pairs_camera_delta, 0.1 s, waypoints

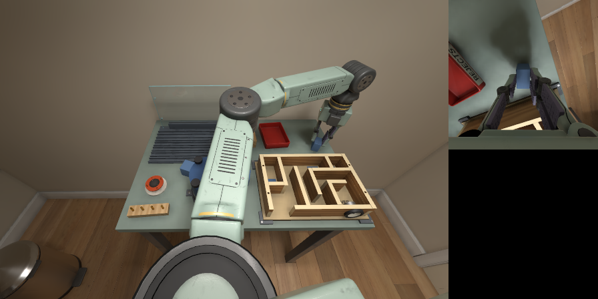R 370 -43 681, 0 66 75, 91 31 -27, 26. Base. Head -14 49. Camera 543, 0 -66 -75

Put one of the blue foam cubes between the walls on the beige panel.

position x=+0 y=-36 z=-41 rotation rx=+0.2 ry=+0.5 rz=+0.3 grip=-4 | base forward=+0 left=+0 turn_left=+0.0 | head pan=+0.7 tilt=+0.2
